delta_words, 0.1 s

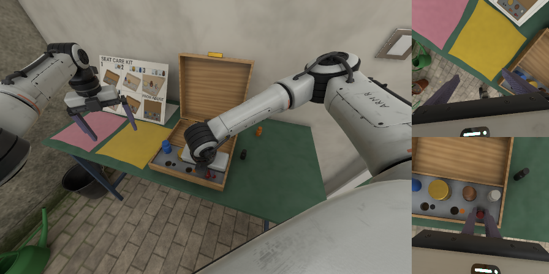R 10 489 291, 9 96 26, 95 0 -31, 22. L -340 387 400, 0 100 0, 91 0 41, 128. Base. Head -24 46. Camera 536, 0 72 69, 100 0 0

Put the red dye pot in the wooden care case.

R right 0 open 16 B500500500
